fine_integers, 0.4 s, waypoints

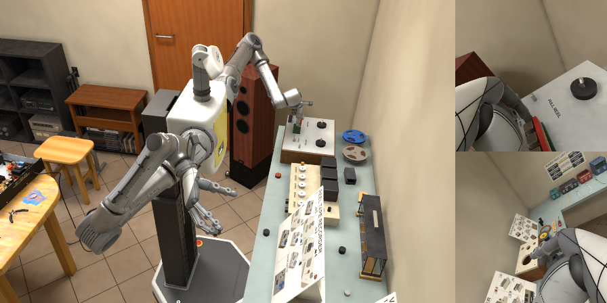R 257 -531 551, 92 -9 -39, -16 -97 -16, 104, tips 9 -10 133, 25 112 135, 7 113 135, -11 113 131. L 418 551 164, 13 -1 -99, -2 -100 0, 33, tips 13 -15 134, 17 -80 135, 7 -49 68, -11 -47 60. Base. Camera 420 -1241 1305, -17 77 -61, 98 21 -1
25667,-53084,55079,-25608,3509,-17042,10370,876,-996,13308,2490,11223,13493,653,11267,13535,-1139,11306,13135,41778,55123,16432,31292,-238,2115,3257,1282,-1537,13385,1681,-7972,13527,656,-4854,6775,-1078,-4705,6005,0,0,0

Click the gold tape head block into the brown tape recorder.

25737,-53137,55042,-25604,3526,-17027,10370,877,-993,13308,2491,11222,13493,654,11266,13535,-1140,11305,13136,41035,55908,15273,31243,-339,2213,1753,1372,-3489,13110,1862,-6076,13126,656,-4856,6767,-1077,-4713,6008,44,-40,-2
